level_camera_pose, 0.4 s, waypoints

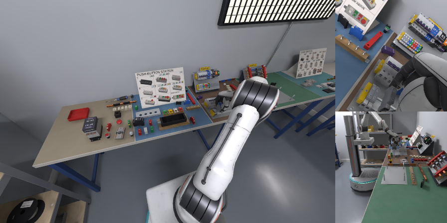R 420 661 707, 0 100 1, -27 -1 96, 32, tips 21 31 177, 21 103 178, 9 64 89, -14 61 79, -31 60 72. Base. Head -19 45. Camera 1588, 0 71 71, 100 0 0
R605665427500600501473499596032t500500500i500500500m500500500r500500500l500500500 B500500500 E500500

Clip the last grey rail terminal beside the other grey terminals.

R602673426500600501474499597016t501526494i503474494m500500501r500500501l501499501 E501500
